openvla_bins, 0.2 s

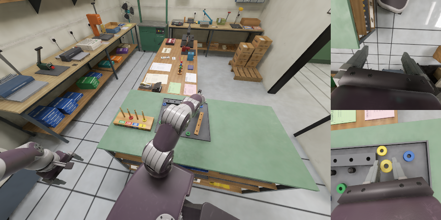R 264 -55 1013, 5 8 100, 100 5 -5, 35. L -453 289 531, 0 64 77, -32 73 -60, 94. Base. Head -65 50. Camera 805, 0 -64 -77

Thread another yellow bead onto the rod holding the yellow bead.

98 126 109 128 129 130 0 128 128 128 128 128 128 255 128 128 128 128 128
